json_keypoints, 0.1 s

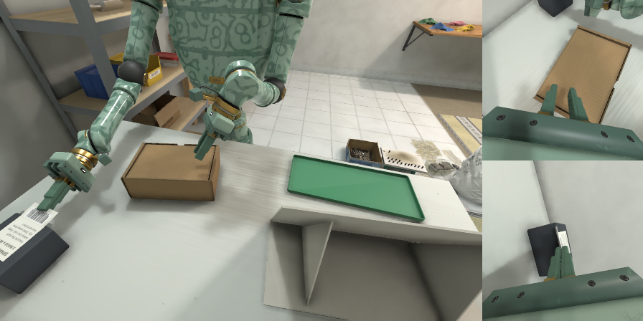R 703 -239 882, 98 11 -15, 16 -2 99, 0. L 490 55 929, 41 -44 -80, -86 -47 -19, 22. Base. Camera 903 255 1297, -73 -15 -66, -22 98 1
{"right": {"points": [585.3, -251.6, 901.0, 701.6, -238.3, 872.6, 704.8, -238.7, 892.4]}, "left": {"points": [440.5, 108.1, 1025.1, 472.1, 45.5, 925.4, 508.4, 65.2, 933.4]}, "base": [0.0, 0.0, 0.000]}

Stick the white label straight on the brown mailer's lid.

{"right": {"points": [584.8, -251.8, 901.6, 701.1, -238.6, 873.1, 704.2, -239.0, 892.8]}, "left": {"points": [440.5, 108.0, 1025.0, 472.0, 45.4, 925.3, 508.3, 65.1, 933.4]}, "base": [0.1, -0.1, 0.000]}
